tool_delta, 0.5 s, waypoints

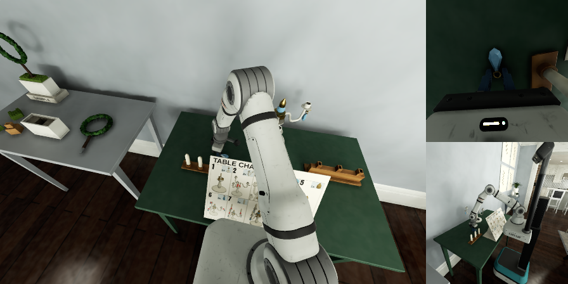R 34 795 549, -1 100 1, -34 1 -94, 23. Base. Head 13 52. Camera 1570, 0 78 62, 100 0 0

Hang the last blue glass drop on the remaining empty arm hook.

R500500500500500500495
